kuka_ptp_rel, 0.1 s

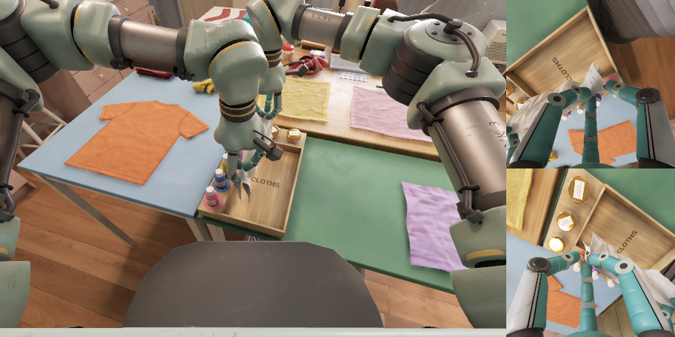R joints 99 9 -95 66 -117 109 39, 593 -33 173, 3 -1 -100, -95 30 -3, 13, tips 0 -26 147, 10 0 145, -5 -5 146. L joints 107 18 -99 113 -106 97 -134, 407 24 173, 0 0 -100, -95 30 0, 18, tips 0 34 147, 8 -4 146, -8 -4 146. Torso joints 326. Base. Head 0 52. Camera 102 -1 554, 62 0 -79, 0 -100 0

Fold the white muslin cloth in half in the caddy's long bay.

R: GRIP(15.4)
L: GRIP(3.4)
